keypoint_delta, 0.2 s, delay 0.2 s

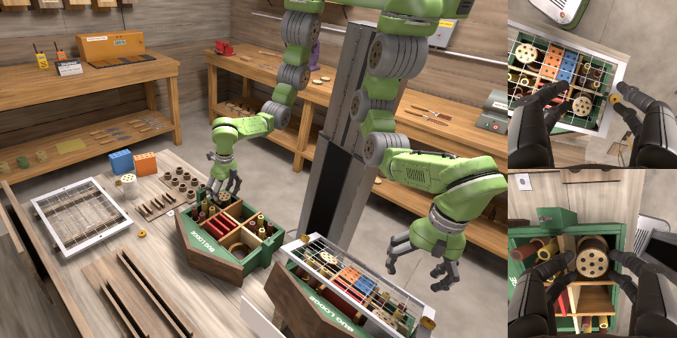R -62 669 787, 0 100 0, 70 1 72, 51, tips 19 -34 147, 18 33 146, -18 34 147, -18 -34 147. L 390 519 384, 0 100 0, 90 0 -44, 70, tips 19 43 147, 18 -43 147, -18 -43 147, -18 43 147. Base. Camera 1581, 4 57 82, 100 -7 0

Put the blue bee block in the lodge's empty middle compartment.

R500448500503501504497501497t500500500i500500500m500500500r500500500 L500500500t500500500i500500500m500500500r500500500 B500500500
